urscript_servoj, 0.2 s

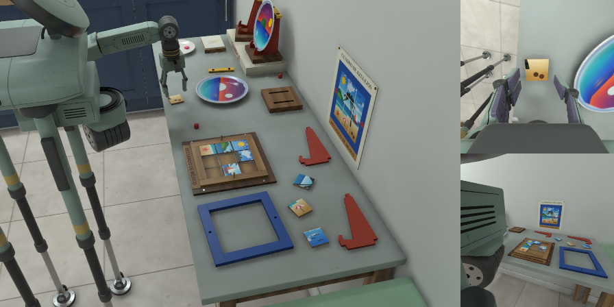R joints -115 100 76 113 75 98 79, 467 363 57, 1 0 -100, 98 18 0, 63. Torso joints 592. Base. Camera 360 -1109 959, 16 75 -64, 98 -22 0
servoj([-2.0007, 1.7512, 1.3335, 1.9732, 1.3049, 1.7086, 1.3802])
rq_move(121)
set_torso([0.592])
set_base([0.000, 0.000, 0.0000])

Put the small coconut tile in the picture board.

servoj([-1.9981, 1.7493, 1.3457, 1.9632, 1.3134, 1.7099, 1.3836])
